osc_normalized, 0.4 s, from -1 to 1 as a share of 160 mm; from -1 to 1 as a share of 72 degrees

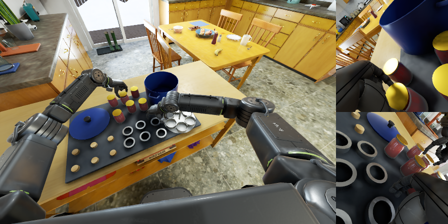R 501 19 51, 0 0 -100, 52 85 0, 66, tips 13 0 105, 20 78 106, 5 79 105, -8 33 56, -18 33 50. L 687 203 96, 1 -1 -100, -77 64 -1, 31, tips 13 -9 105, 12 -68 106, 5 -37 61, -8 -34 54, -18 -33 49. Base. Camera 130 -8 583, 61 -8 -79, -12 -99 0

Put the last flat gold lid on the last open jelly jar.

[0.000, 0.000, 0.000, 0.000, 0.000, 0.000, -0.63, 0.000, 0.000, 0.000, 0.000, 0.000, 0.000, 0.000, 0.000, 0.000, 0.000, 0.000, 0.000, 0.000, 0.000, 0.000, 0.000, 0.002, -0.024, 0.000, 0.001, 0.006, 0.18, 0.000, 0.025, 0.000, -0.001, -0.017, 0.000, 0.000, 0.000, 0.000, 0.000, 0.000, 0.000, 0.000, 0.000, 0.000, 0.000, 0.000, 0.000]
